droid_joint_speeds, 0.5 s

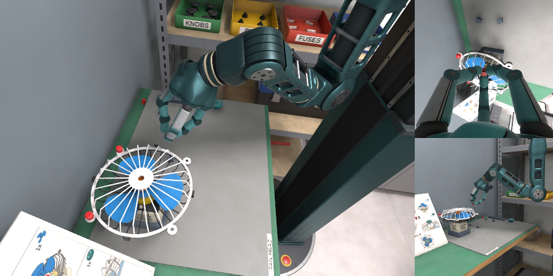R joints -28 -10 137 -36 -81 -116, 411 100 194, 42 22 -88, -75 62 -20, 9, tips 0 -13 152, 11 6 152, -11 6 152. Torso joints 760. Base. Camera 362 426 578, -6 -63 -77, -100 0 8

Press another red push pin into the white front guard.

[-0.52, 0.53, -0.39, 0.18, -0.28, -0.61, 1.00, 0.000, 0.000, 0.000, 0.000, 0.000, 0.000, 0.000, 0.000, 0.000, 0.000, 0.000, 0.000, 0.000]
